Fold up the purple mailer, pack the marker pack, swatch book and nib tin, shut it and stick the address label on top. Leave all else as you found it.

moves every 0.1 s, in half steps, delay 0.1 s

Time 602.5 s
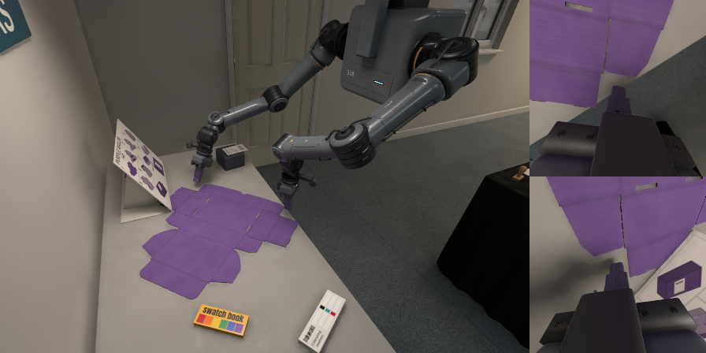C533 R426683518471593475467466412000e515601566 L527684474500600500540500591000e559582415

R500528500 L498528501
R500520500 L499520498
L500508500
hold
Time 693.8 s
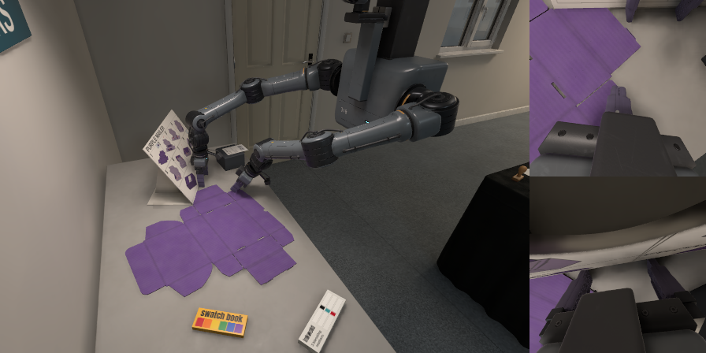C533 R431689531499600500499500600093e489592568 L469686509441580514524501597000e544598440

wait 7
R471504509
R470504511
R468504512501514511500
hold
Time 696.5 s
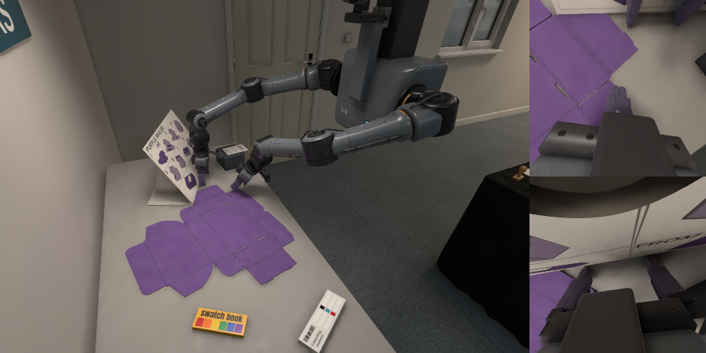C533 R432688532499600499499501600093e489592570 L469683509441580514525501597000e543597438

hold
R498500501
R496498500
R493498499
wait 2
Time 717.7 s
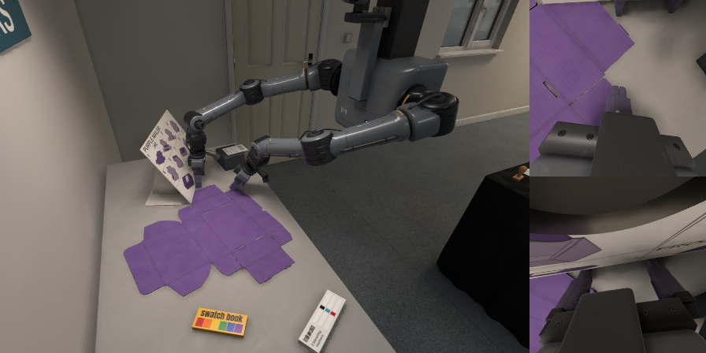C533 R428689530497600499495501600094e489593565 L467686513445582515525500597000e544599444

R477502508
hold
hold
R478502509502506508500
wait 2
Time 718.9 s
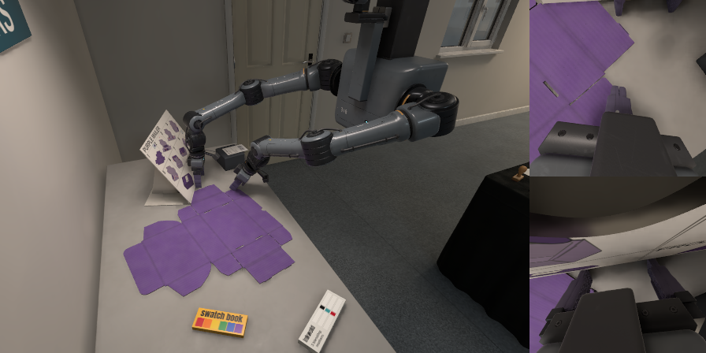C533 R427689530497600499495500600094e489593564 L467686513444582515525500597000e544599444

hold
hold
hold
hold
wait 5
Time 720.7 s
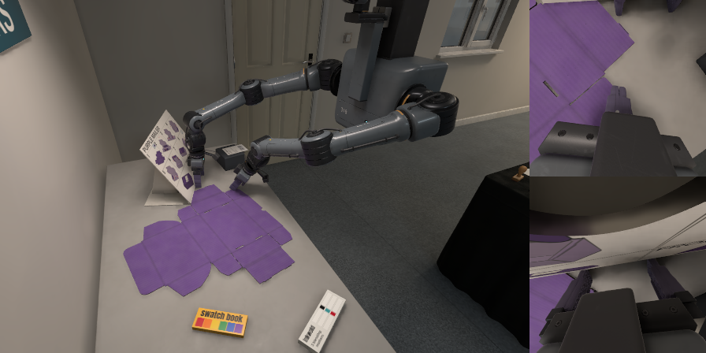C533 R427689530497600499494500600094e489593564 L467686513444582515525500597000e544599444

hold
hold
hold
hold
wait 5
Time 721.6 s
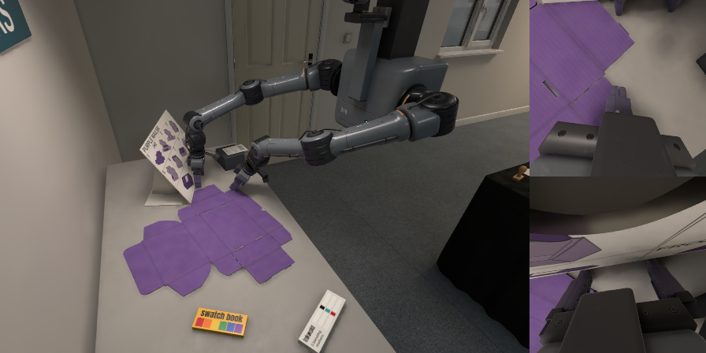C533 R427689530497600499494500600094e489593564 L467686513444582515525500597000e544599444

R481502508501506506500
hold
hold
hold
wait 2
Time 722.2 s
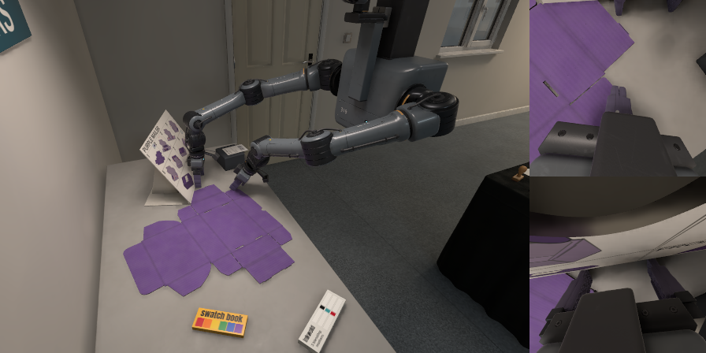C533 R427689530497600499494500600094e489593563 L467686513444582515525500597000e544599444

hold
hold
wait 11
R481502508
hold
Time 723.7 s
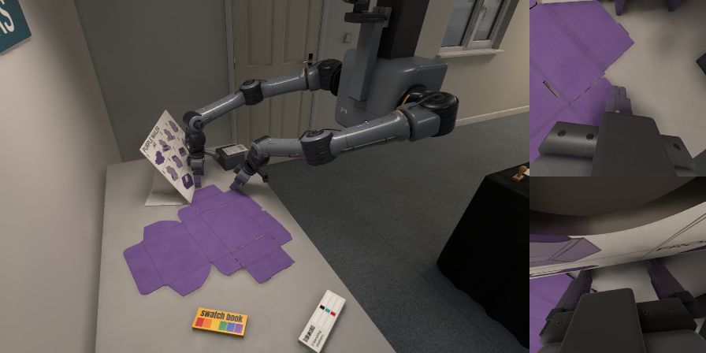C533 R427689530497600499494500600094e489593563 L467686513444582515525500597000e544599444

R480502509
hold
hold
hold
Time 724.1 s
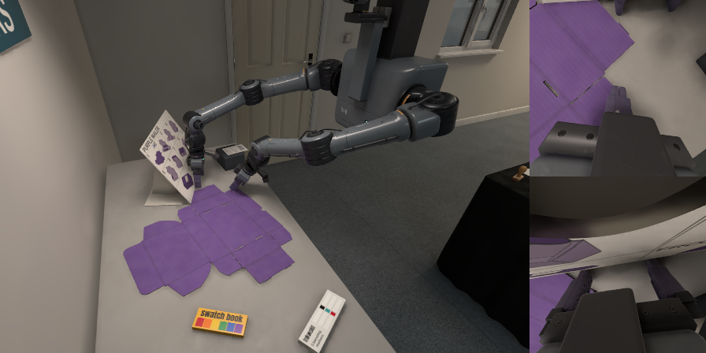C533 R427689530497600499494500600094e489593563 L467686513444582515525500597000e544599444

hold
hold
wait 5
R481502510502506508500
hold
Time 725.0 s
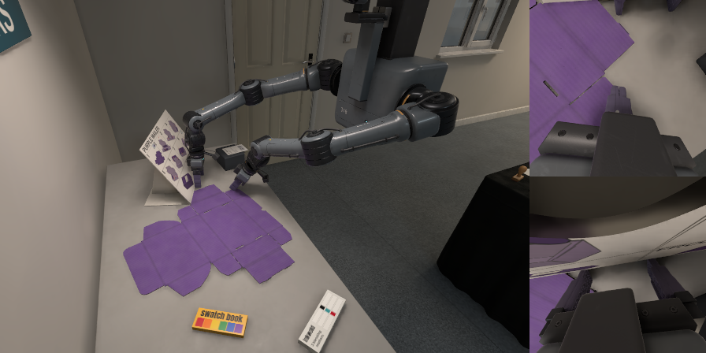C533 R427689530497600499494500600094e489593563 L467686513444582515525500597000e544599444

hold
hold
hold
hold
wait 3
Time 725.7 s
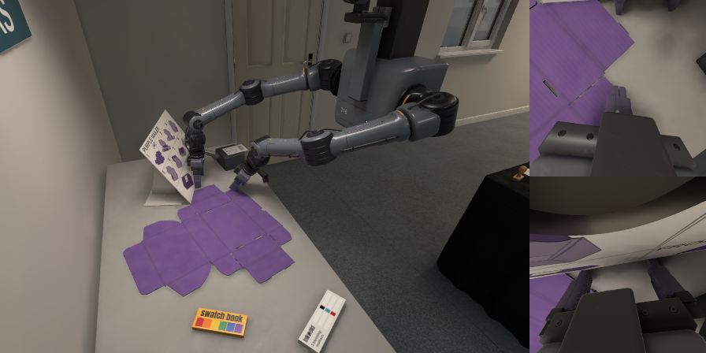C533 R427689530497600500494500600094e489593563 L467686513444582515525500597000e544599444

R481502510501506506500
hold
hold
hold
hold
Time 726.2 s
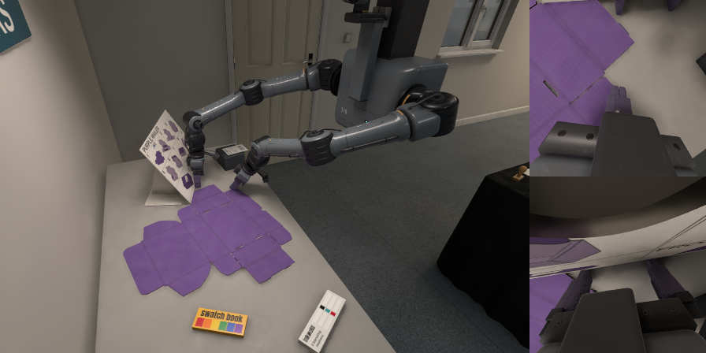C533 R427689530497600499494500600094e489593563 L467686513444582515525500597000e544599444

hold
hold
hold
hold
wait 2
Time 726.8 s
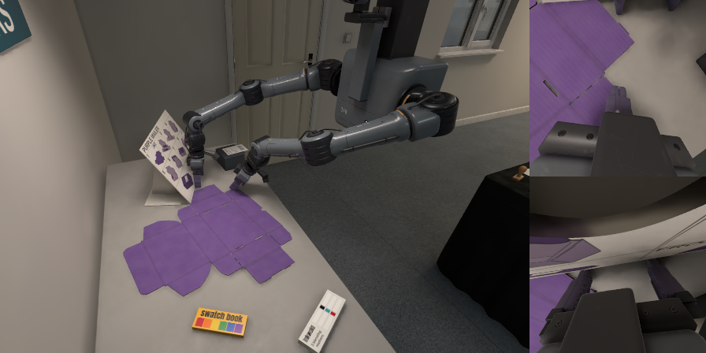C533 R427689530497600499494500600094e489593563 L467686513444582515525500597000e544599444

hold
hold
hold
hold
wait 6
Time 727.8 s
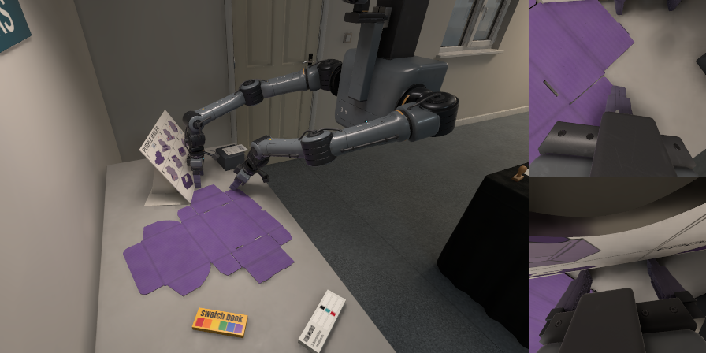C533 R427689530497600499494500600094e489593563 L467686513444582515525500597000e544599444

hold
hold
hold
hold
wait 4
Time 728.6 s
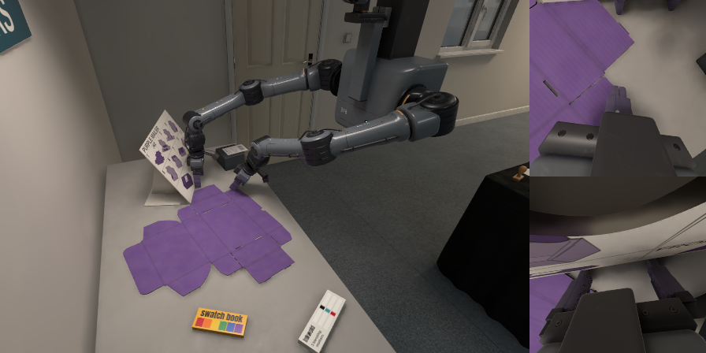C533 R427689530497600500494500600094e489593563 L467686513445582515525500597000e544599444

hold
hold
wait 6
R482502509501506506500
hold
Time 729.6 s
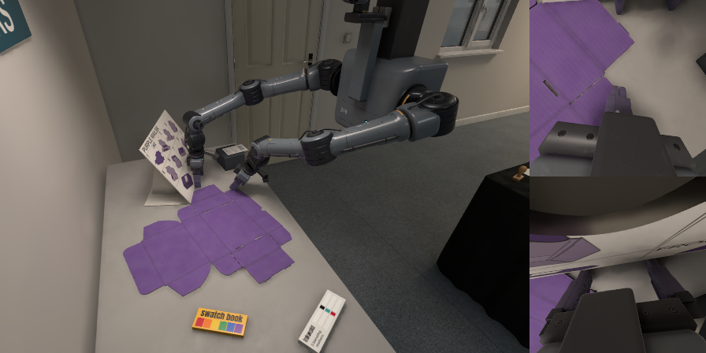C533 R426689530497600499493500600094e489593563 L467686513445582515525500597000e544599444

hold
hold
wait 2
R481502508501504506500
hold
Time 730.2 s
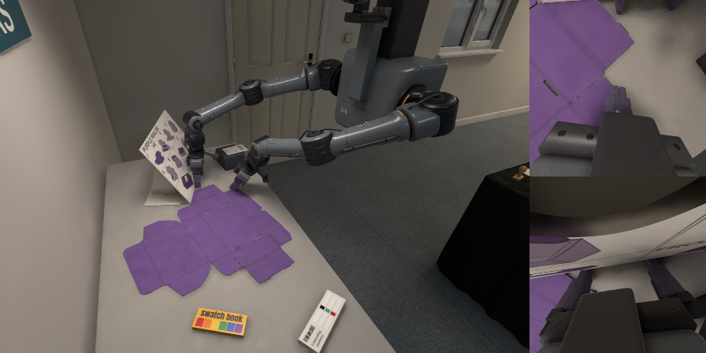C533 R426689530497600500493500600094e489593563 L467686513444582515525500597000e544599444

hold
hold
hold
hold
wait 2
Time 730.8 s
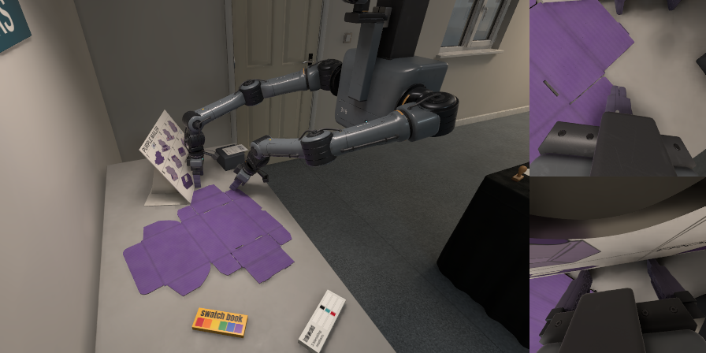C533 R426689530497600500493500600093e489593562 L467686513444582515525500597000e544599444

hold
hold
hold
hold
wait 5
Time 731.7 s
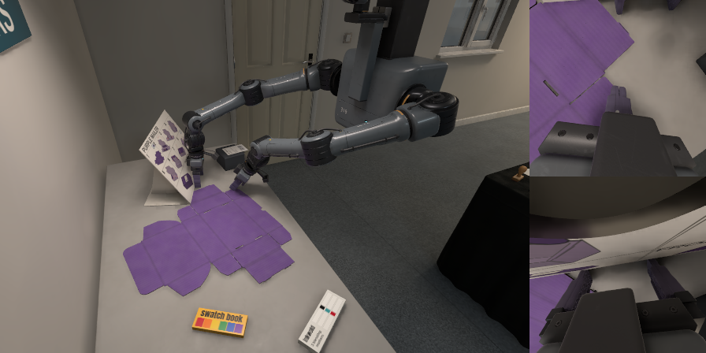C533 R426689530497600500493500600094e489593562 L467686513444582515525500597000e544599444

hold
hold
hold
hold
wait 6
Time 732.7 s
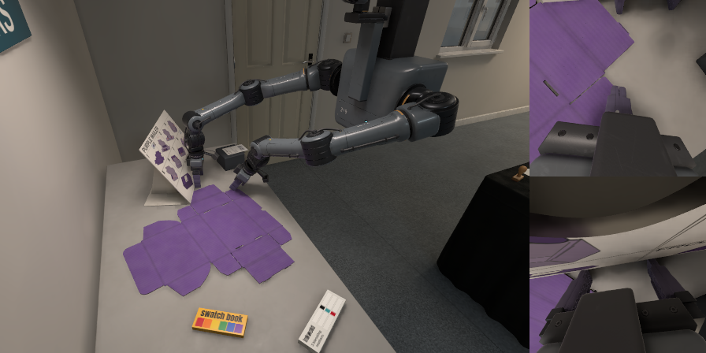C533 R426689530497600500493500600094e489593562 L467686513444582515525500597000e544599444

hold
hold
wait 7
R484500508501504506500
hold
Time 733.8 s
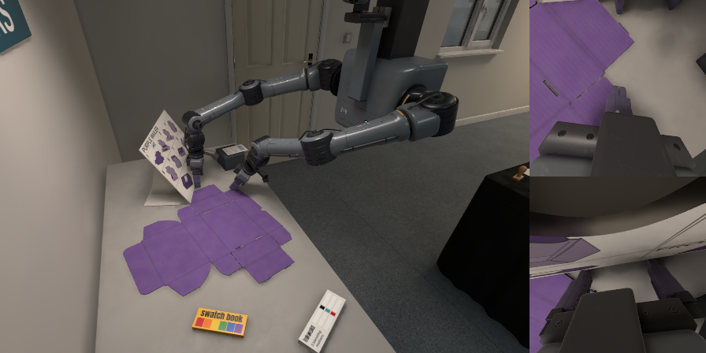C533 R426689530497600500493500600094e489593562 L467686513445582515525500597000e544599444

hold
hold
hold
hold
hold
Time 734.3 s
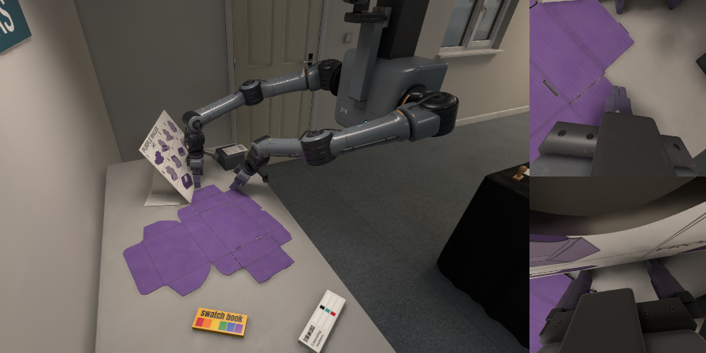C533 R426689530497600500493500600093e489593562 L467686513445582515525500597000e544599444

hold
hold
hold
hold
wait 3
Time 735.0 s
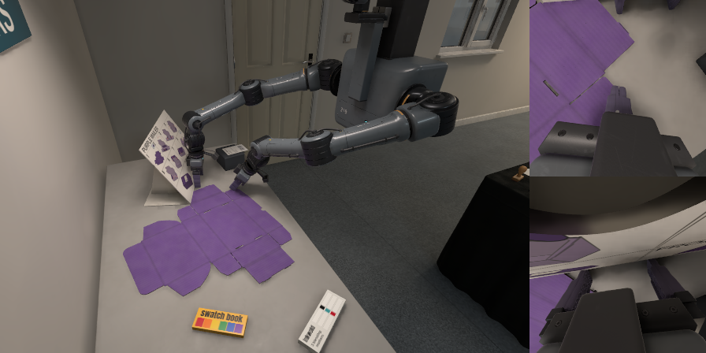C533 R426689530497600500493500600094e489593562 L467686513445582515525500597000e544599444

hold
hold
R484500508501504506500
hold
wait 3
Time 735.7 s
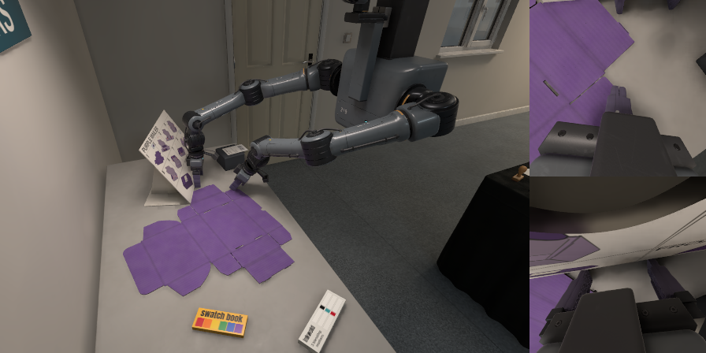C533 R426689530497600500492500600094e489593562 L467686513445582515525500597000e544599444

hold
hold
hold
hold
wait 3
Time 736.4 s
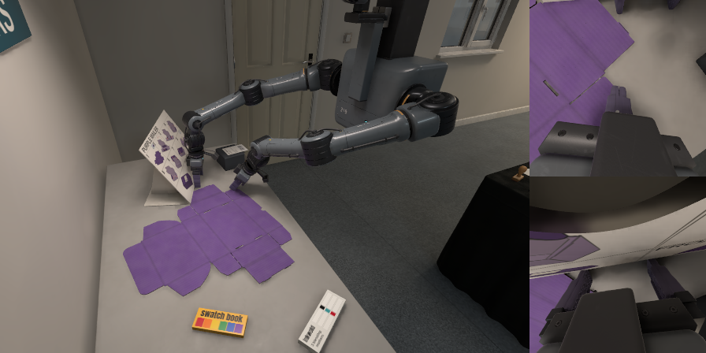C533 R426689530496600500492500600094e489593562 L467686513445582515525500597000e544599444

R484500508501502506500
hold
hold
R484500508
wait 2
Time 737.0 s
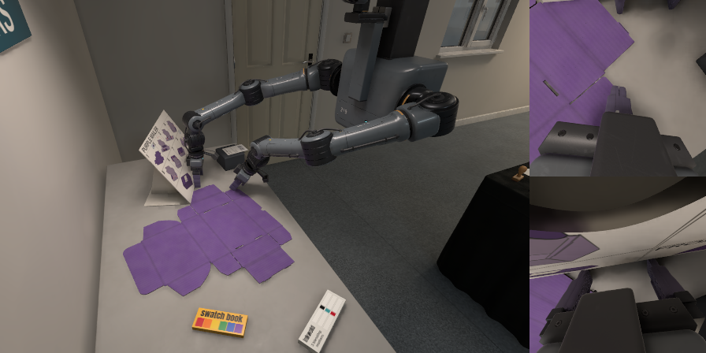C533 R426689530496600500492500600093e489593562 L467686513445582515525500597000e544599444

hold
hold
hold
hold
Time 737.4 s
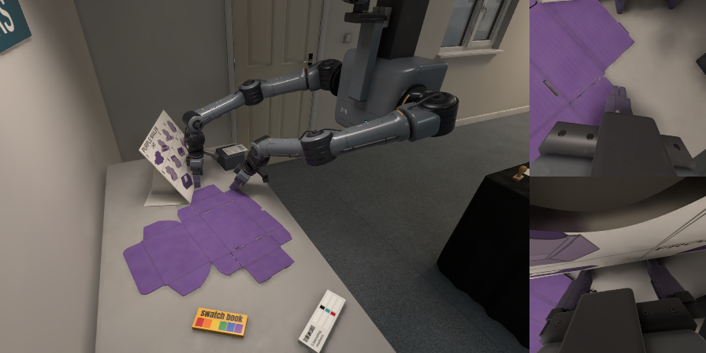C533 R426689530496600500492500600093e489593562 L467686513445582515525500597000e544599444

hold
hold
hold
hold
hold
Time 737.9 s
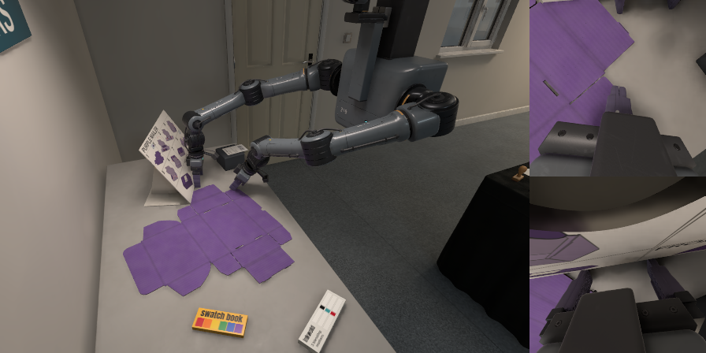C533 R426689530496600500492500600093e489593562 L467686513445582515525500597000e544599444

hold
hold
hold
hold
hold
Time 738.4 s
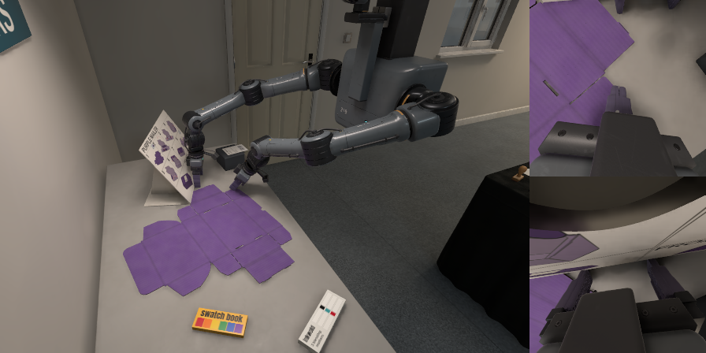C533 R426689530496600500492500600093e489593562 L467686513445582515525500597000e544599444

hold
hold
hold
hold
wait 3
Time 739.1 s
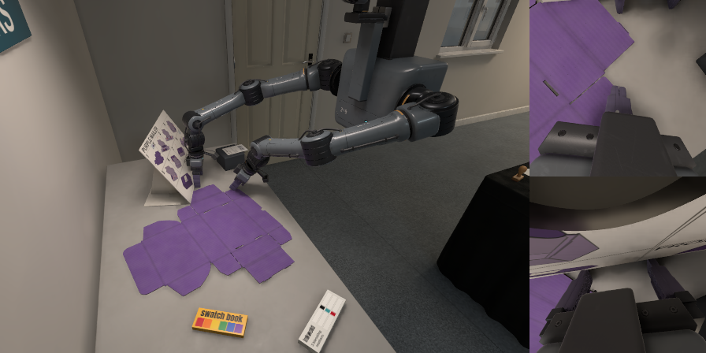C533 R426689530496600500492500600093e489593562 L467686513445582515525500597000e544599444

hold
hold
hold
hold
hold
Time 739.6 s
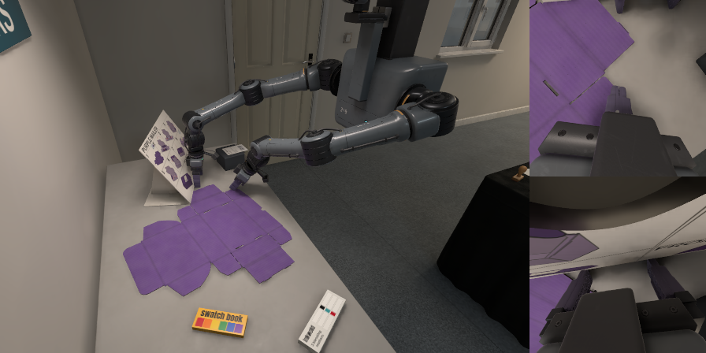C533 R426689530496600500492500600093e489593562 L467686513445582515525500597000e544599444

hold
hold
hold
hold
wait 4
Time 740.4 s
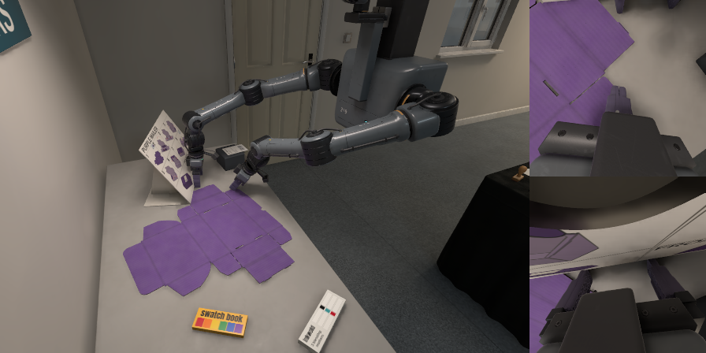C533 R426689530496600500492500600093e489593562 L467686513445582515525500597000e544599444

hold
hold
hold
hold
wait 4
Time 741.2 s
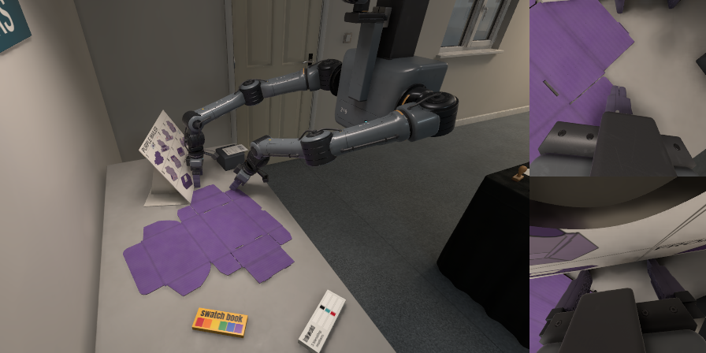C533 R426689530496600500492500600093e489593562 L467686513445582515525500597000e544599444

hold
hold
hold
hold
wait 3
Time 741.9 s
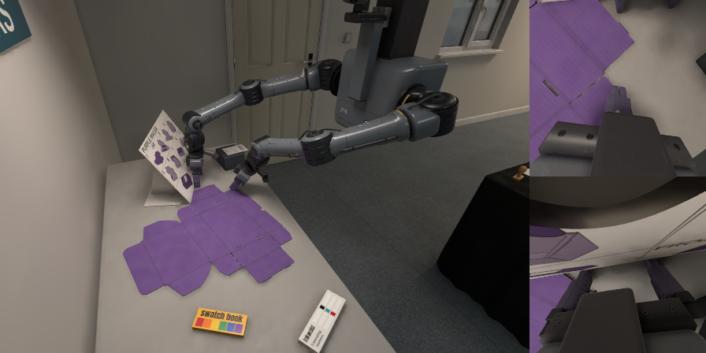C533 R426689530496600500492500600093e489593562 L467686513445582515526500597000e544599444

hold
hold
hold
R489500508
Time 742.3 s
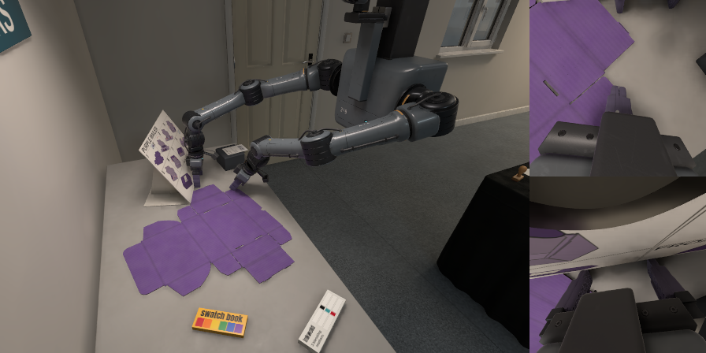C533 R426689530496600500492500600093e489593562 L467686513445582515526500597000e544599444

hold
R489502510500502504500
hold
hold
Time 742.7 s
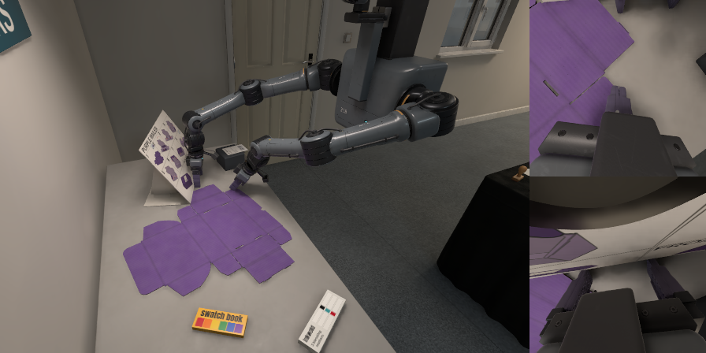C533 R426689530496600499491500600093e489593563 L467686513445582515526500597000e544599444

hold
hold
hold
hold
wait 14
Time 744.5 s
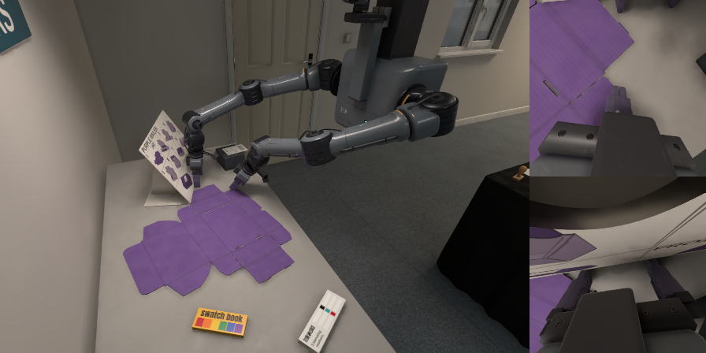C533 R425689531496600499491500600093e489593563 L467686513445582515526500597000e544599444

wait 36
R491502509500502504500
hold
hold
hold
hold
R491502509500500504500
hold
hold
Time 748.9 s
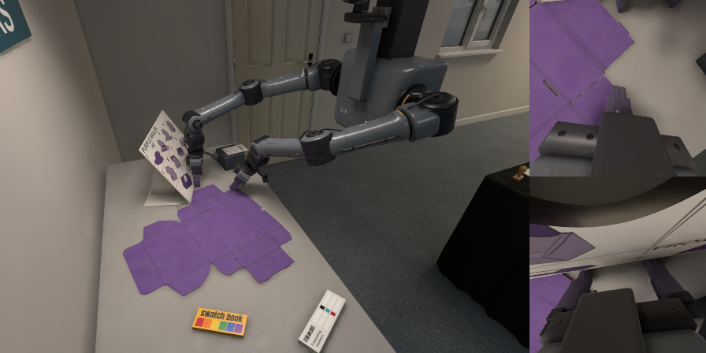C533 R425689531496600499491500600092e489593563 L467686513445582515526500597000e544599444

R492502506
hold
hold
hold
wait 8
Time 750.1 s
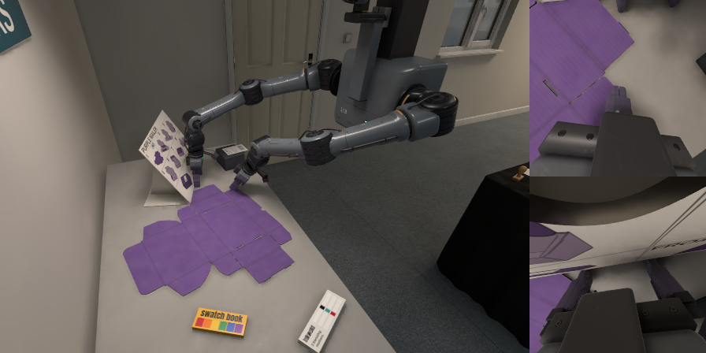C533 R425689531496600499491500600093e489593563 L467686513445582515526500597000e544599444

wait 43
R495502507
hold
hold
hold
hold
hold
hold
hold
hold
hold
hold
hold
hold
hold
hold
hold
hold
hold
hold
hold
hold
hold
R495502507502500504500
hold
hold
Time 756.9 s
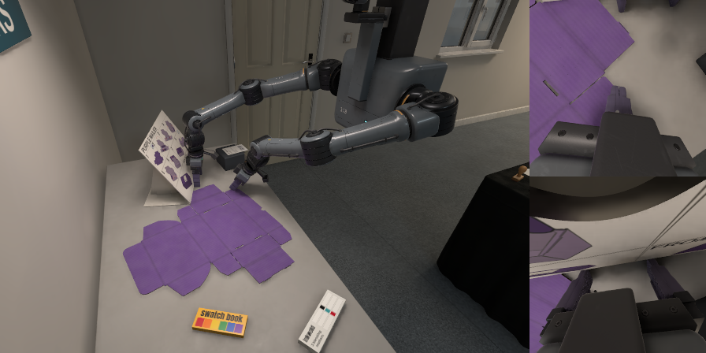C533 R425689531495600500490500600093e489593563 L467686513445582515526500597000e544599444

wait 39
R497502506
hold
hold
hold
hold
hold
hold
hold
hold
hold
hold
hold
R497502506501498502500
hold
R496502505500500504500
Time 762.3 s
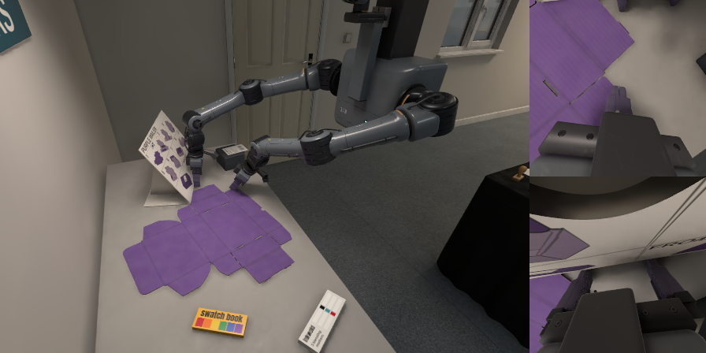C533 R425689531495600499490500599092e489593563 L467686513445582515526500597000e544599444

hold
hold
hold
hold
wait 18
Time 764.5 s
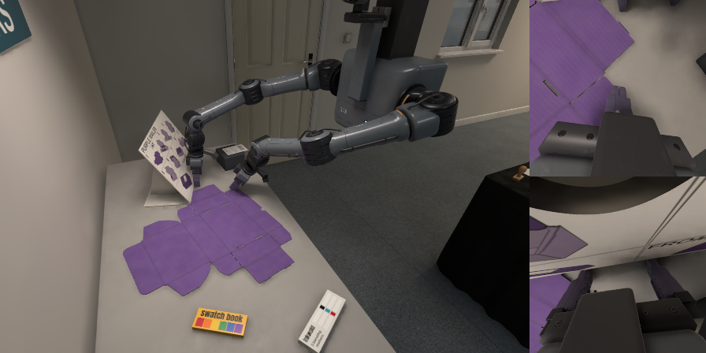C533 R425689532495600499490500599093e489593564 L467686513445582515526500597000e544599444

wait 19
R498502505501498502500
hold
hold
hold
hold
R500502504
hold
hold
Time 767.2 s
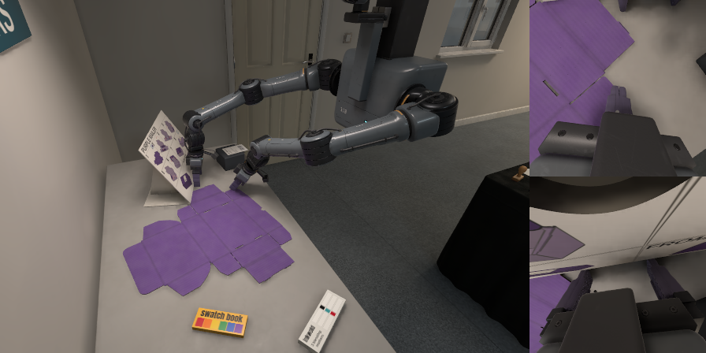C533 R425689532495600499490500599093e489593564 L467686513445582515526500597000e544599444

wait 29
R501502502
hold
hold
hold
hold
hold
hold
hold
hold
hold
hold
hold
hold
hold
hold
hold
hold
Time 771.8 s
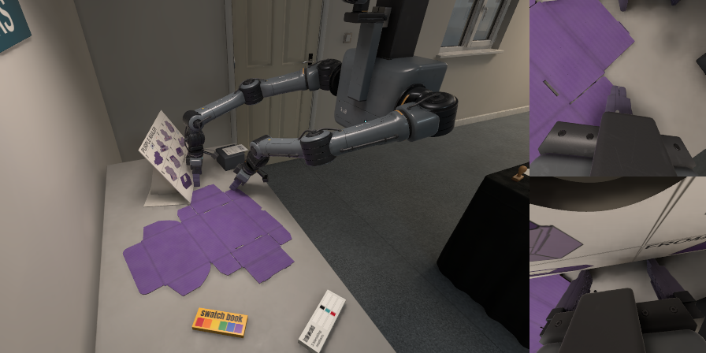C533 R425689532494600499489500599093e489593564 L467686513445582515526500597000e544599444

hold
hold
hold
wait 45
R505502502
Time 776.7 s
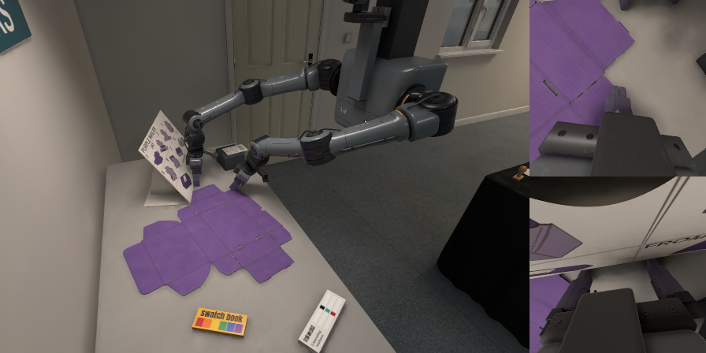C533 R424689532494600500489500599093e489593565 L467686513445582515526500597000e544599444

hold
R504502500
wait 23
R505502502
hold
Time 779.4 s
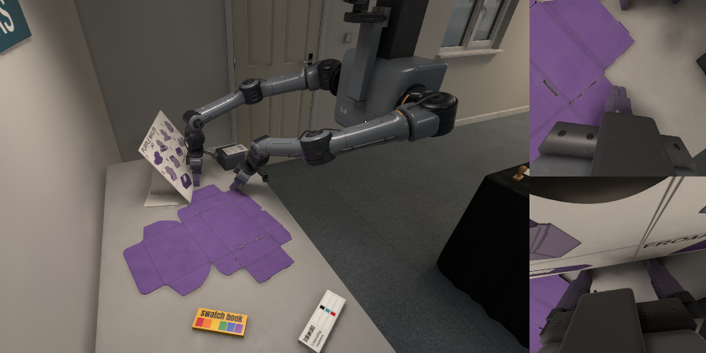C533 R424689532494600500489500599093e489592565 L467686513445582515526500597000e544599444

hold
hold
hold
hold
hold
R506504499
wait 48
R506504499500498500500
hold
hold
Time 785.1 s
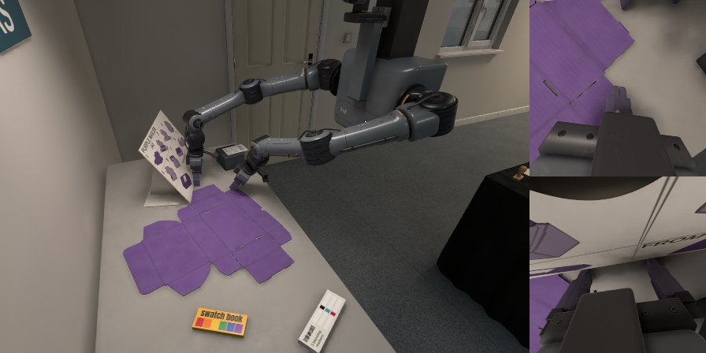C533 R424689533494600500488499599093e489592565 L467686513445582515526500597000e544599444

hold
R507502501
hold
hold
R506504499
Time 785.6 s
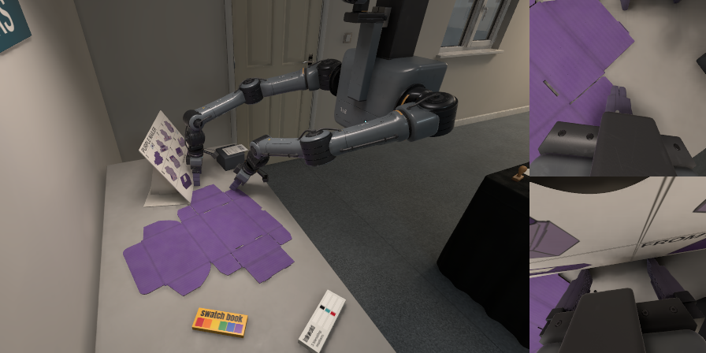C533 R424688533494600500488500599093e489592566 L467686513445582515526500597000e544599444

hold
hold
hold
hold
hold
hold
hold
hold
hold
hold
hold
hold
hold
hold
hold
hold
hold
hold
hold
R506504499500498500500
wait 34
R509504500
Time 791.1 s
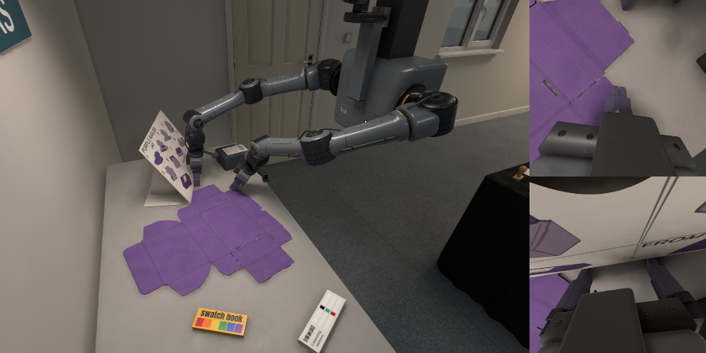C533 R424689533494600500488499599093e489592566 L467686513445582515526500597000e544599444

R509504500500498500500
hold
hold
hold
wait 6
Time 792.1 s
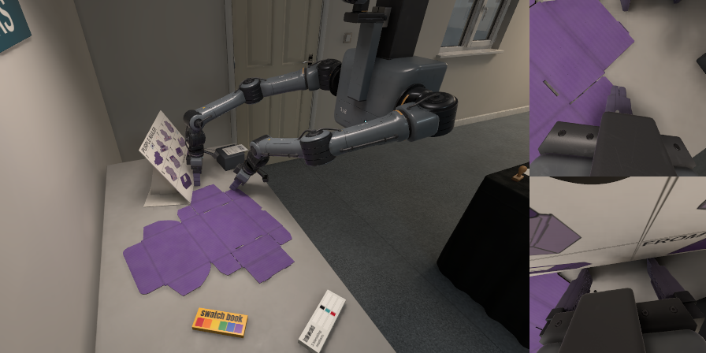C533 R424689533493600500487499599093e489592566 L467686513445582515526500597000e544599444

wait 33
R509504500499498498500
hold
R507504501500500500500
hold
hold
